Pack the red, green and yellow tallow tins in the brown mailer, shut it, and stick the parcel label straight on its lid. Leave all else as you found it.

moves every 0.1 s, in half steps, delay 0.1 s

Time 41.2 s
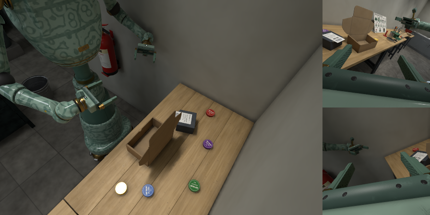C551 R442656398570507571570512430110e337635382 L477679484500511401401485499110e421633560

hold
B501498504
B504494513
B508488525
B512482538
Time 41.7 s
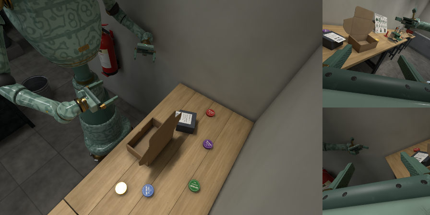C551 R444656398568507573572512432110e338635380 L477679485502511401401485496110e420633560

B516476549
B520472558
B522469566
B524467572
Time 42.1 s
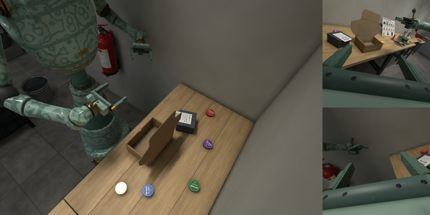C551 R455656396554507584583512446110e356635358 L472679487520511403404485478110e401633551

B526465576
B526464576
B526465576
B524467572
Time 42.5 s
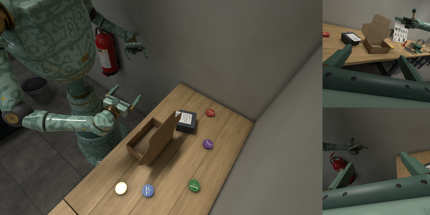C551 R470656397533507594593512466110e382635338 L465679490542511410411485457110e382633535

B522469567
B519472558
B517477549
B513482538
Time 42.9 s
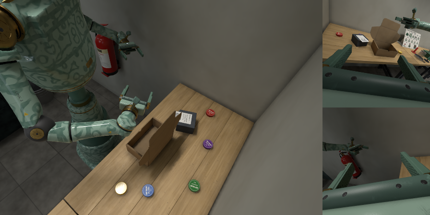C551 R481656400516507599598512484110e405635326 L460679491557511419420485442110e370633521

B508487526
B504493514
hold
hold
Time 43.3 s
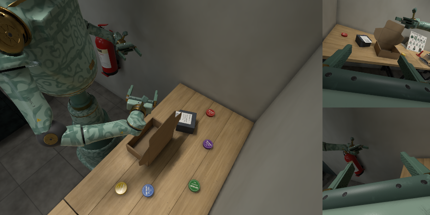C551 R484656402510507599599512489110e412635324 L458679491562511422423485437110e367633516

hold
hold
hold
hold
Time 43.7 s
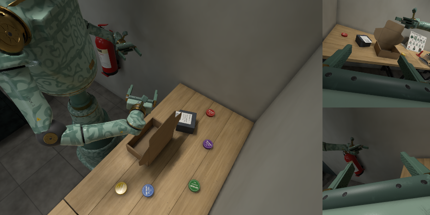C551 R484656402511507599599512489110e412635324 L458679491561511422423485438110e367633516

hold
R500500500500500500474 L501498502498500501474
R500498494502504506500 L506486505494498500500
R502496487504510513500 L513470508487494498500
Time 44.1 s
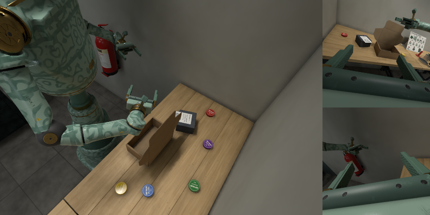C551 R484656402511507599599513488110e412635324 L459678491562510422424484438089e367633516

R505494475509518522500 L526444517472486498500
R508494464513528534500 L538418528458480499500
R509492453517536543500 L549396537447476498500
R511492446519540548500 L558382545436472497500
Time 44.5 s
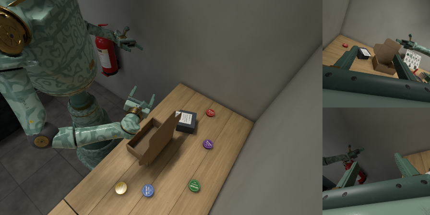C551 R486655395526503596591534474084e406636322 L465664496570491429431469435084e367634514

R511492442520542552500 L561384554431470501500
R513494441520542552500 L565392561428470506500
R511494440520542552500 L573404567426470512500
R511496440520544552500 L581418565424470519500
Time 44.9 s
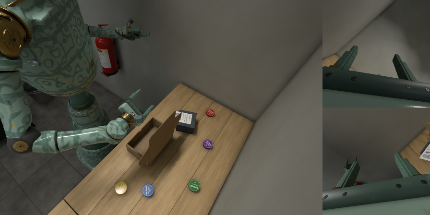C551 R489654381556506582554572457084e390634315 L482638510585463463448432449084e370640503

R509496441520544552500 L589436544431476528500
R508498439519542553500 L596452518444482536500
R506498439515538548500 L597470480467490542500
R504496440509536541500 L593488448491500545500
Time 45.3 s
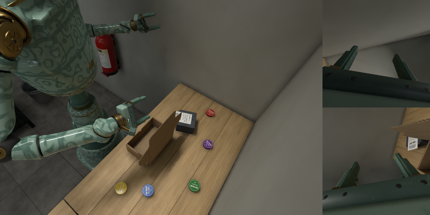C551 R490653370572520566514590458084e386627306 L499628515595473488470408474084e375642504

R496500428491528532500 L584508428515506550500
R489504411472518523500 L570528422538510553500e613374676
R480510402454506512500 L551544434553510555500
R472510396440496504500 L534552456563508556500e630374587
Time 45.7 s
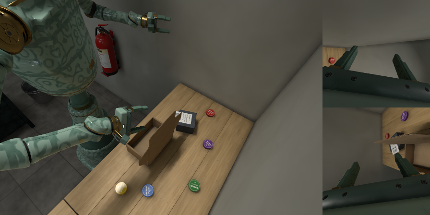C551 R489653354577542549487584448084e398598287 L517630500598509483502408461084e392625535

R469508392435492501500 L519548486567504554500e607406542
R469506392431490501500 L506542506569500554500
R467506395429488501500 L497532524567496553500
R470504396431488501500 L492524536564494551500
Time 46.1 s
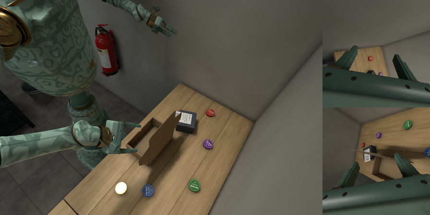C551 R483655330574561527491549413084e395580282 L520640497586552498532444423084e416606546

R475504405438488503500 L491516538558494545500
R479502419446490502500 L490510536549494537500
R484500442462494499500 L494506527536494527500
R489500466477496499500 L495504516522496518500
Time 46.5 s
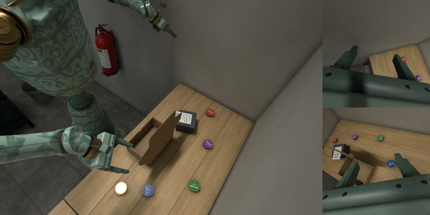C551 R477655311573568504498508400084e388573281 L519643505566571526545490411084e428605541

R495500485487498500500 L496504508511498509500
R498498494 L499502503505498503500
L501500502
hold
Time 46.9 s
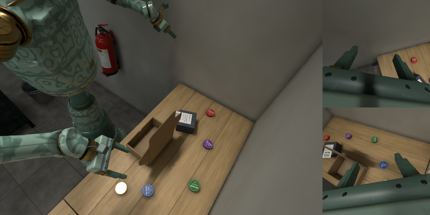C551 R476655308573568499499500400084e387572281 L518643507561572533547501412084e432606538

hold
R500504500 L498504501
R500512500e502512499 L498512501e498514501
R500522500e502522499 L500522500e500526500
R501532502e502530499 L499532498e503534501
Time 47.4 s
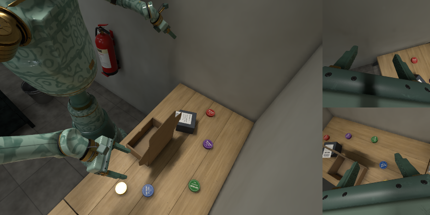C551 R476657308573568499499500400084e387574281 L518645507561572533547500412084e432609538

R500538500e502538499 L500538500e503538501
R498548501e504544499 L500548500e501544502
R500554500500500500500e506548500 L500556500e500546500
R498550501e506544500 L500550500e500544500
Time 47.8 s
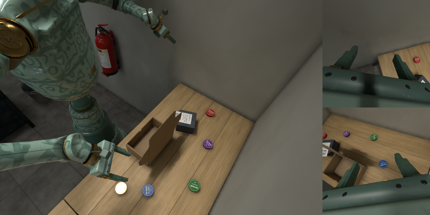C551 R476667308573568499499500400084e389584281 L518655507561572533547500412084e432618538

R500538500e502536499 L500538500e501540502
R498538501e502536499 L498536501e501540502
R500540500e504538499 L498540501e501540502
R500538500e504536499 L500540500e503538501
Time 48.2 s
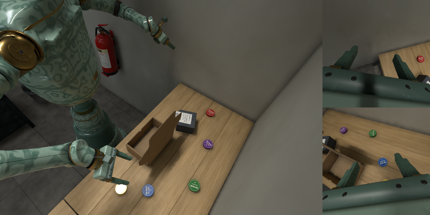C551 R476676308573569499499500400084e389590281 L518663507561572533547500412084e432625539

R500538500e502534499 L500536500e503538503
R500542500e504540499 L500542500e503542501
R500542500e504538499 L501542502e503542501
R500540500e504538499 L500542500e503542501
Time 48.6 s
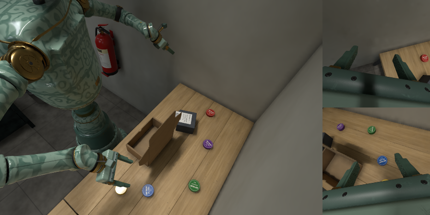C551 R476686308573568499499500400084e390601281 L518674507561572533547500412084e433636539

R498538501e504536499 L500538500e503540503
R500538500e504536499 L498540501e503540503
R500542500e506536500 L498540501e503542503
R500542500e506538500 L500542500e503542503
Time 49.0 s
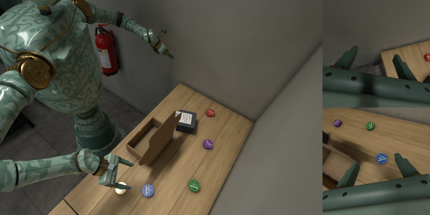C551 R476695308573568499499500400084e391609281 L518682507561572533547500412084e433645540

R498544501e506538500 L500544500e503542503
R500542500e506536500 L500542500e503542503
R500540500e508534500 L500540500e503542503
R500540500e508534500 L500540500e503542503
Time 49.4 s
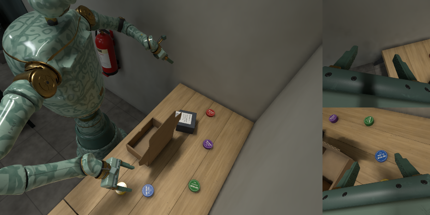C551 R476704308573569499499500400084e393617281 L518692507561572533547500412084e434654540

R500538500e508534500 L498540501e503540503
R500532500e506528500 L498534501e504536505
R498522501e506518500 L500522500e506532505
R498514501 L500512500e503520503
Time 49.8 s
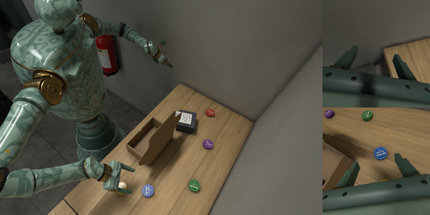C551 R477712308573568499499500400084e394622281 L518700507561572533547500412084e435662541

hold
hold
hold
hold
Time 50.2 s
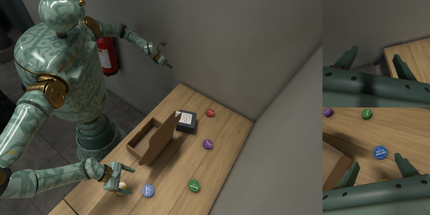C551 R476713308573568499499500400084e394623281 L518700507561572533547500412084e435662542

hold
R509502495 L502512499
R524506488 L506524498
R543516478 L512540498498498501500
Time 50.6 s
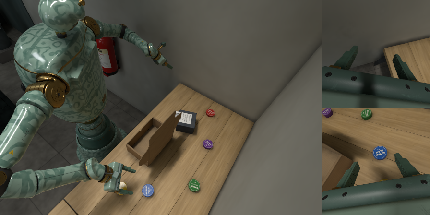C551 R479713307573568499499500400084e395624281 L519703507561572533547500412084e435664541

R562524470 L516552497498496501500
R583526470500502500500 L516552497
R597526474 L514540498
R603524489499502498500 L506522500
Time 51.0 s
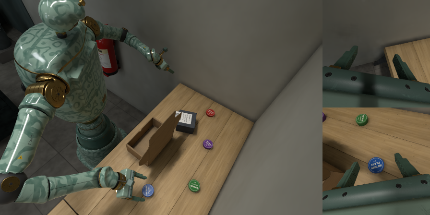C551 R493718301573569499499500400084e399634281 L522712506560572534549500413084e436667538

R605522507499502498500 L502508499
R608518525 L500502500
R609514535500502500500
R611514539
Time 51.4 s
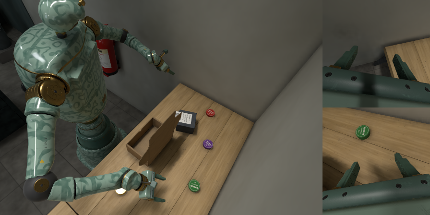C551 R516723304573568499498500400084e411652286 L523714506560572533549500413084e436668537

R606514538
R594512534498502501500
R580510528
R557506520
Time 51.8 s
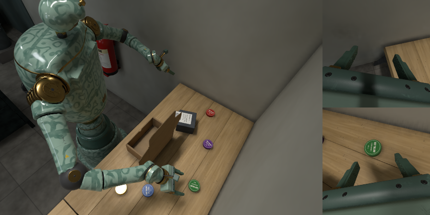C551 R540726312573568498497500400084e434662300 L523714506560572533549500413084e436668537

R533502511499502498500
R514502504
hold
hold
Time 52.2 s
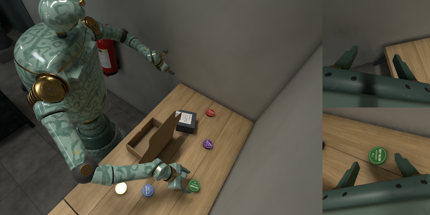C551 R545727313573568497496500400084e438664303 L523714506560572533549500413084e436668537

hold
R510516499
R524536497
R536550495
R541552496
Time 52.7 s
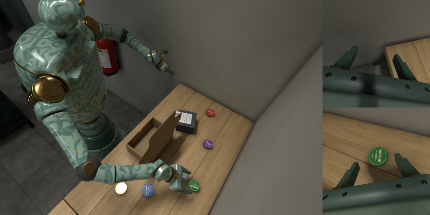C551 R548732313573568497496500400084e444666310 L523714506560572533549500413084e436668537

R533536498
R520518498497500499469
R509508495
hold
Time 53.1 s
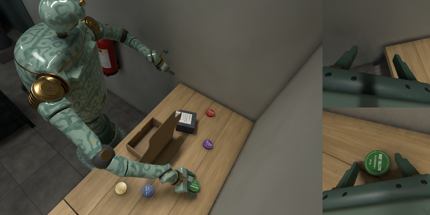C551 R554739313574568497496500400066e451667319 L523714506560572533549500413084e436668537

hold
R498498501
R496486501501500502491
R490474501
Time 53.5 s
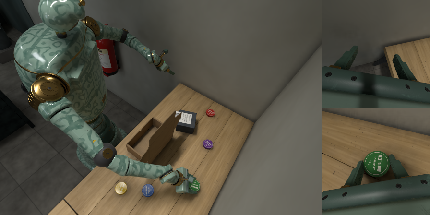C551 R555739312574568497496499400058e451667319 L523714506560572533549500413084e436668537

R474458496502502499500
R451448490502504499500
R423454480500508500500
R399470471500510500500
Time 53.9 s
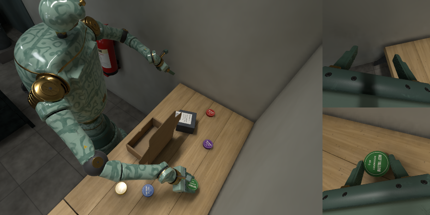C551 R549731311573568496494500400058e443664307 L523715506560572533549500413084e436668537

R385478467500512500500
R380482466500514500500
R378484465500514500500
R378486465500512500500
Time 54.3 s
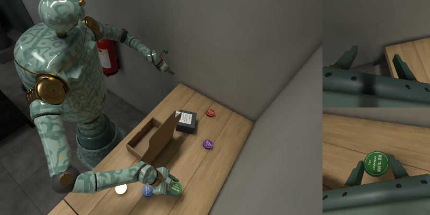C551 R522725304572568488484500401058e416657289 L523714506561572533549500413084e436668537

R378484473500512500500
R381482487500514500500
R387478512501514502500
R395474539501514502500 L498500501500498500500
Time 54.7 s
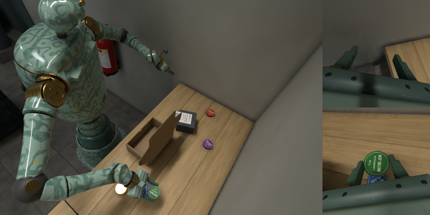C551 R496722299571567481474499403058e402643282 L523714506561572533549500413084e436668537

R400472556501514502500
R408472568500514500500
R438478582500514500500 L500498500
R470486597500514500500
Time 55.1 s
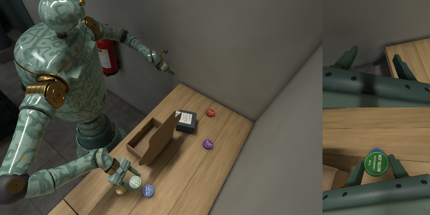C551 R478716310569568475466500406058e398637281 L522714506560572534549500413084e436669537

R502496608501514502500
R524498616501514502500
R533498620500514500500
R533498620500514500500
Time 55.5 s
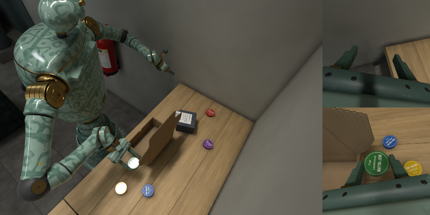C551 R478714336565568467455500411058e407671295 L523714506560572534549500413084e436669537

R532496616499512498500
R528496609497510499500
R522496583500508500500
R514498552500506500500
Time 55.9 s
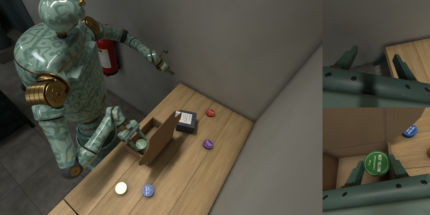C551 R484714357562568461447500415058e414690316 L523714506560572534549500413084e436669537

R506498525
hold
hold
hold
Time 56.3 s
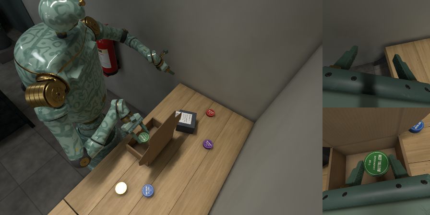C551 R486713364561568459445499416058e417695326 L523714506560572534549500413084e436669537

hold
R508520491503500503500
R516542485506502506500
R526564477510502512500
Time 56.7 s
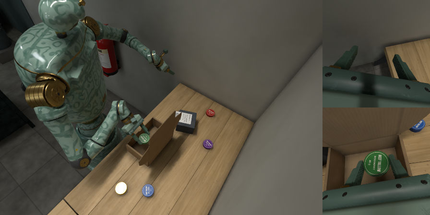C551 R487716363560569460445500417058e417695325 L523714506560572534549500413084e436669537

R535578472511500515500
R535580470511500515500
R528570475510500513500
R518548484
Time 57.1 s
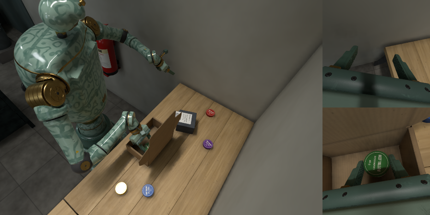C551 R495734357551579466444500417058e422689318 L523714506560572534549500413084e436669537

R510528491
R503512497
R500504500501500502510
hold
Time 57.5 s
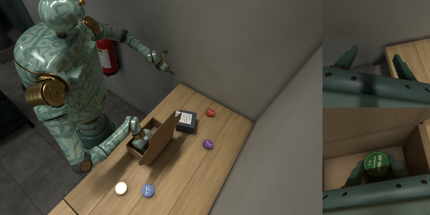C551 R496738356551579466444500417058e423688318 L522714506560572534549500413084e436669537

hold
R498500501
R498498501
R495490504
R490478507
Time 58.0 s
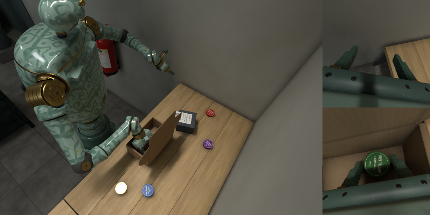C551 R496738356550580466444500417068e423689318 L523714506560572534549500413084e436669537

R478456515499500498500
R470434524496500495500
R470418530496496493500
R480416531495492491516
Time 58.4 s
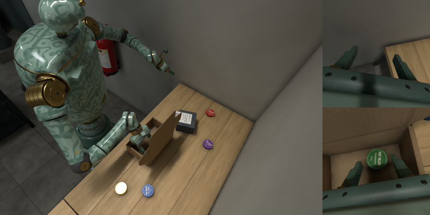C551 R491727360552578466445500417068e420691320 L523714506560572534549500413084e436669537

R512430526495480489500
R544450520495470489500
R552468511496470493500
R539484505497478497500
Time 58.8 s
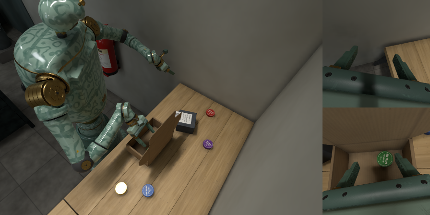C551 R495714365563573473459501409084e426687318 L523714506560572534549500413084e436669537

R520492502499488496500
hold
R500498500
hold
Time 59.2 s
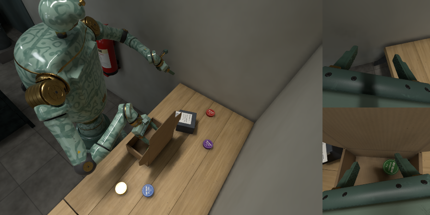C551 R499712365566572477466500406084e427685316 L523714506560572534549500413084e436669537

B500500499
B500502493
B500504482
B500507468
B499510455
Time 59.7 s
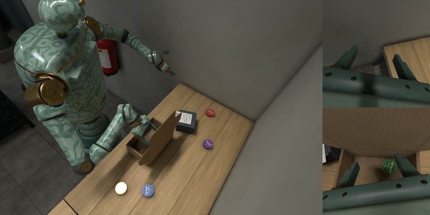C551 R497712362565572474463500407084e422685316 L526714502561572532546500411084e443669536

B499512445
B500514436
B500515431
B500516426
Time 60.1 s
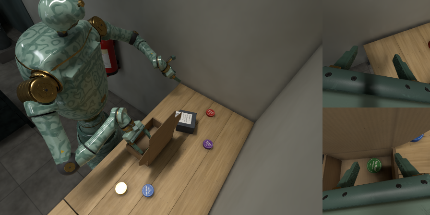C551 R486712349560572463447500415084e402685316 L538714482566572520530500405084e463669529

B500517425
B500517426
B499515431
B499513438
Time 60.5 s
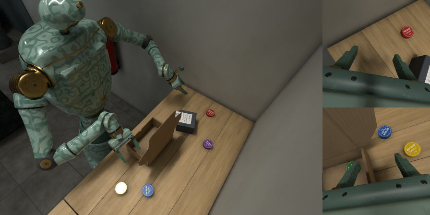C551 R470712337551572452432501427084e385685321 L548714457569572507511500401084e481669519

B500512446
B500510456
B500507469
B500504482
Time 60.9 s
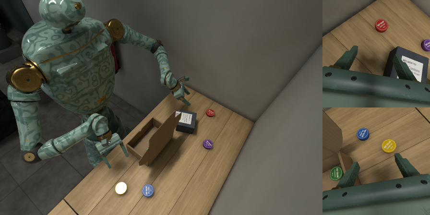C551 R455712329542572444420500440084e367685328 L552715433569572495493500400084e498669506

hold
hold
hold
hold
